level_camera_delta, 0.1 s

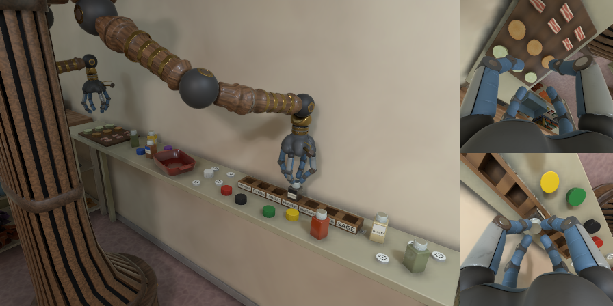R 256 548 1075, 0 100 0, -81 0 59, 33, tips 0 -26 179, 26 0 179, 0 27 179, -26 0 179. L -807 495 1872, 0 100 0, 77 0 -64, 75, tips 0 47 179, 47 0 179, 0 -47 179, -47 0 179. Base. Camera 1531, 0 39 92, 100 -1 0

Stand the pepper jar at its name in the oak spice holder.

R471483521500491500521t500488500i512500500m500512500r488500500 L500500500500500500500t500500500i500500500m500500500r500500500 B500500500
